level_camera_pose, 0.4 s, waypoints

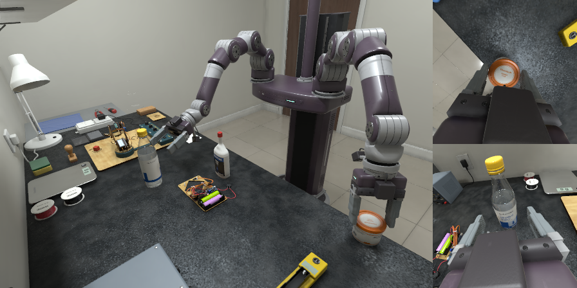R -225 396 752, -62 33 -71, -75 0 66, 94. L 346 461 422, -3 98 -20, -98 1 20, 70. Camera 1286, -3 47 88, 100 7 0
R444599438438533429425500566094 L586615356497598480402501520070

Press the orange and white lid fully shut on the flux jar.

L586619356496598481402500520054
